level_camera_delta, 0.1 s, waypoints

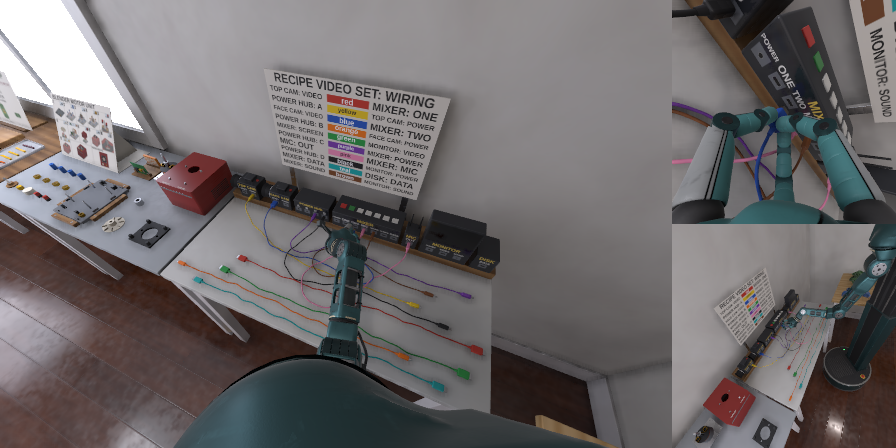R 54 713 563, 33 51 79, 90 -42 -9, 8, tips 0 -18 152, -1 -1 145, -15 9 152. Base. Head -18 50. Camera 794, 0 76 65, 100 0 0

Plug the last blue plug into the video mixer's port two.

R503501509500500500492t499515492i494497496m519489489 B500500500 E501500
